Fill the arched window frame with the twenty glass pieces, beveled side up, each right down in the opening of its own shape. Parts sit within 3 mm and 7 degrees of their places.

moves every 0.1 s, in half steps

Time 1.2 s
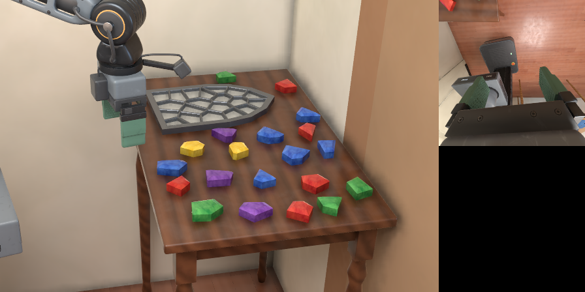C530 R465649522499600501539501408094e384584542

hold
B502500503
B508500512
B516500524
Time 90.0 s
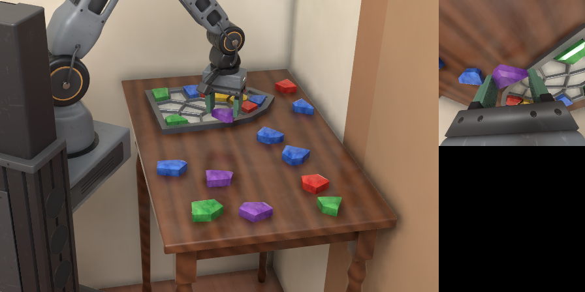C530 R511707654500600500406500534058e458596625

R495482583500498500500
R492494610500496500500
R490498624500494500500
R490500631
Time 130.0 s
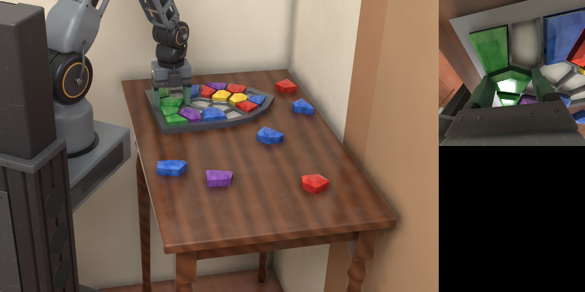C530 R477720685500600500596500527074e449599645

hold
R500500500
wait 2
R500494500
R501484498
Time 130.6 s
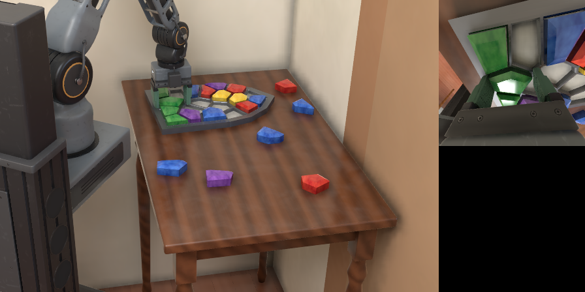C530 R477719685500600500596500527073e448599645

R502466496
R504452491
R510452472500502500500
R519462445500504500500
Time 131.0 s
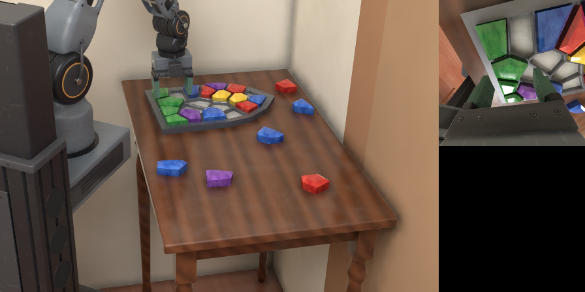C530 R477712684500600500596500526073e445595639

R532478416500506500500
R539492393500506500500
R545498380500508500500
R547500374498508499500
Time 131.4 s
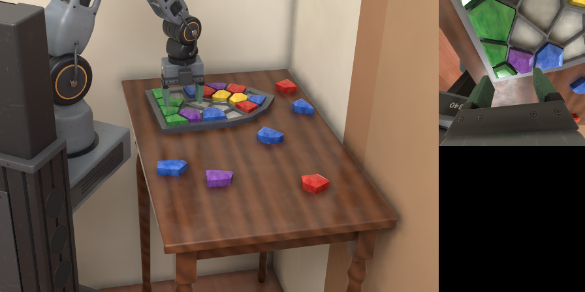C530 R486707661500600501598500521073e445590627

R548500373498508499500
R546502372498508499500
R547500370498508499500
R546502372497508501500
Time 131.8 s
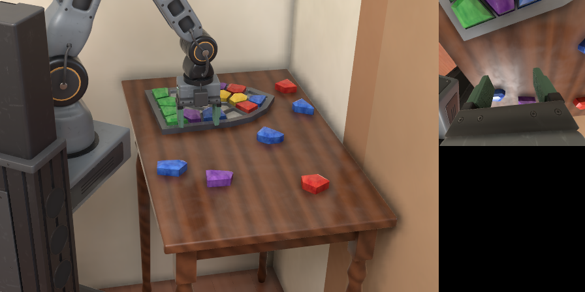C530 R496707633500600501599500515073e448589616

R546510376497508501500
R544518382498508499500
R537528403496506498500
R526534429496504498500
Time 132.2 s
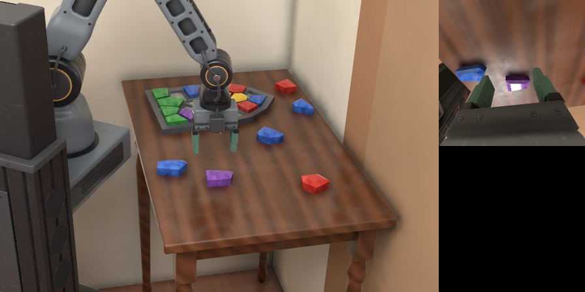C530 R505711609500600501600500510073e456592607

R517526461498502499500
R507516483
hold
R503502499
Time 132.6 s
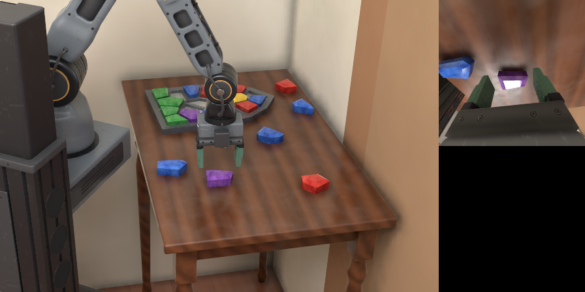C530 R507715603500600500600500509073e460594605

hold
hold
R500508500
R500514500
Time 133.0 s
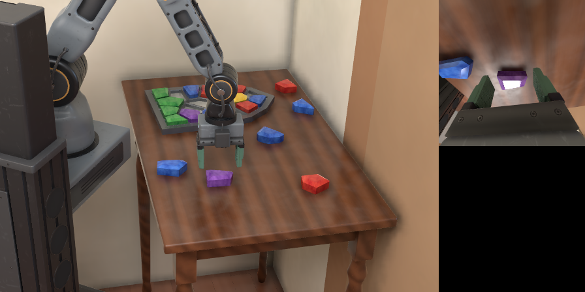C530 R508715603500600500600500509073e461594605

R502520501
R500522500
R500516500
R500510500500500500480
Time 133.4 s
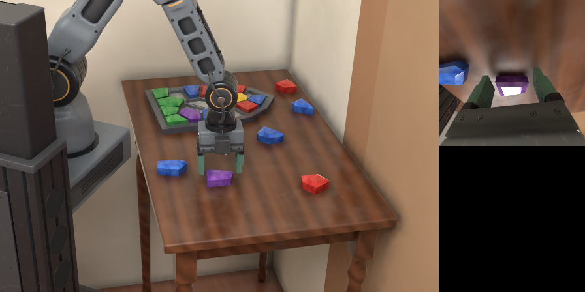C530 R508720603500600500600500509073e464596605

hold
R500502500
hold
hold
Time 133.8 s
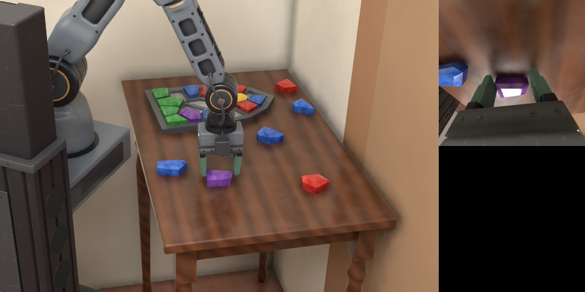C530 R508720603500600500600500509064e464597605

hold
R500498500
R500494500500500500493
R500484500
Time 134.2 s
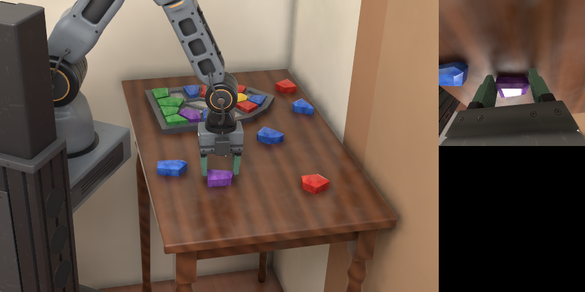C530 R508720603500600500600500509060e464596605

R500464500
R499446502
R497440512500502500500
R494448530500504500500
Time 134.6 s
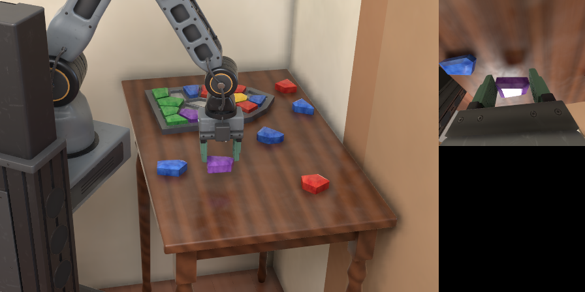C530 R508710604500600500600500508060e456592605

R489466561500508500500
R485484591500512500500
R483494617500516500500
R479498630502518501500
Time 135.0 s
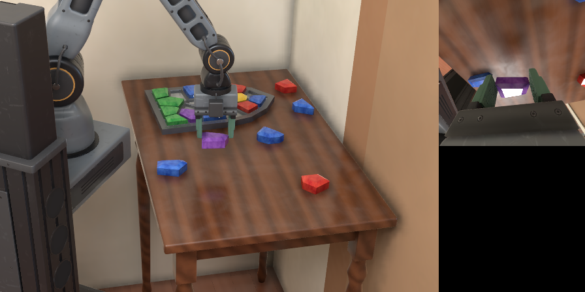C530 R504705623500600499600500499060e450589612

R477500636502518501500
R476500638502518501500
R476500638502520501500
R479500637502520501500
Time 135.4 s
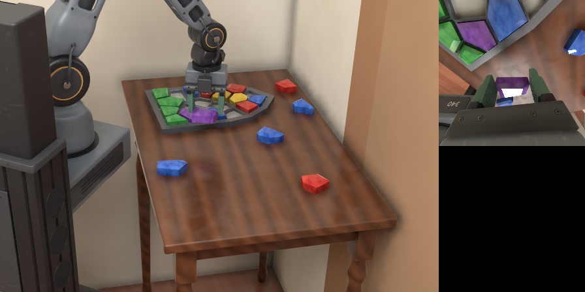C530 R500705648500600499599500487060e450591623

R478500634502518501500
R478500628503516499500
R483500606502514501500
R489502578502510501500
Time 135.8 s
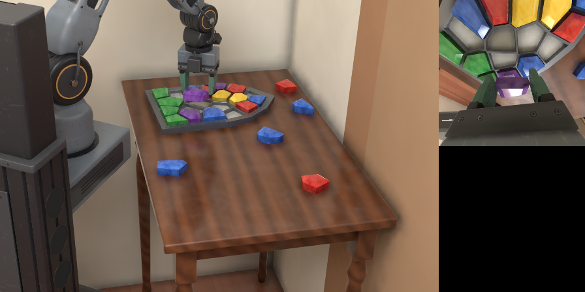C530 R495705676500600499597499474060e451595636

R494508545502506501500
R498514521
R499524506
R501530503
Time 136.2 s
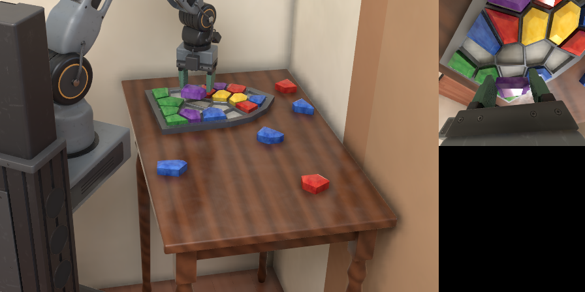C530 R493708685500600500595500470060e452598640

R500524500
R501514498
hold
R500500500
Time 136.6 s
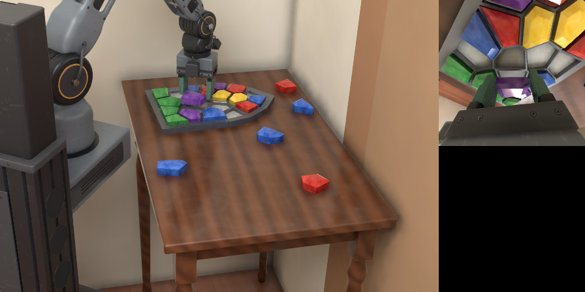C530 R494712684500600500595500470060e454600641

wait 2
R500500500
R500504500
R498508499
R498510499
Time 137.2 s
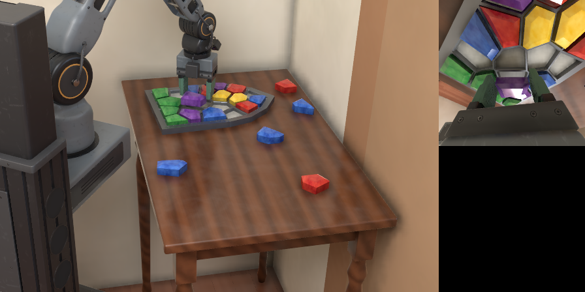C530 R493713684500600500595500470060e454600642

R500510500
R500508500
R500508500
R500508500
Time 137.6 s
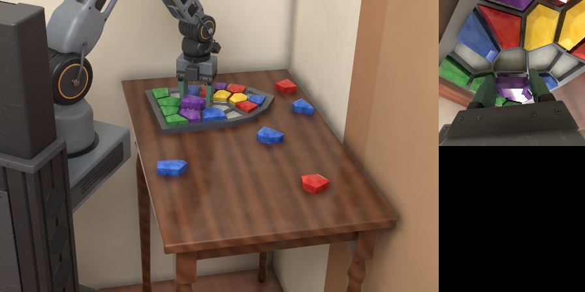C530 R493715684500600500595500470060e455601643

R500510500
R500508500
R500506500
R500504500
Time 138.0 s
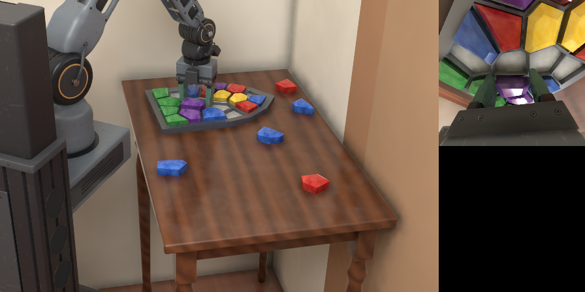C530 R493717684500600500595500470060e456602644

R500504500500500500510
R500502500500500500504
hold
hold
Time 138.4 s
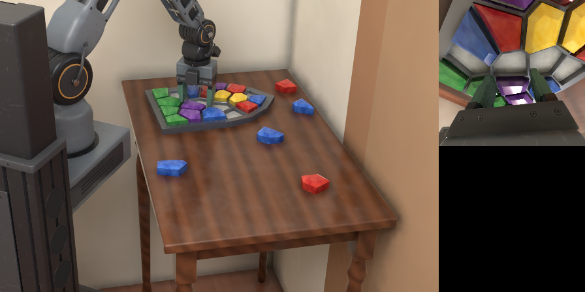C530 R494717684500600500595500470067e456602644

R500500500
hold
hold
hold
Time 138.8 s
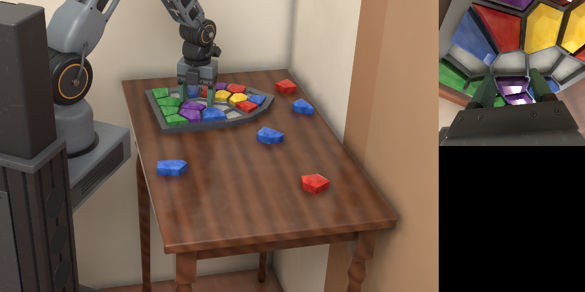C530 R494717684500600500595500470064e456602644

hold
hold
R500494500
R500488500
R500476500
